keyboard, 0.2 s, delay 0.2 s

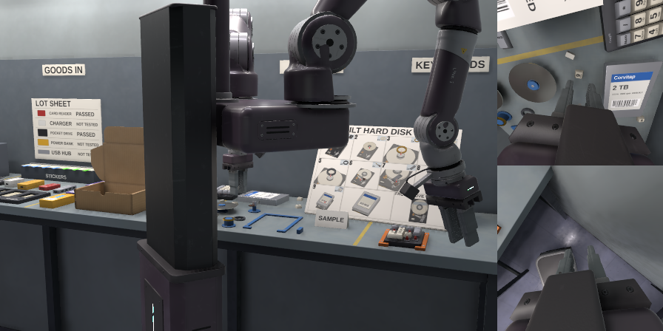R 421 296 999, 31 95 5, 43 -10 -90, 28. L -34 344 1689, 0 100 1, 70 -1 71, 27. Base. Camera 1245, 0 15 99, 100 0 0

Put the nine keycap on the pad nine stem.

R> s1 L> d1 f2 s1
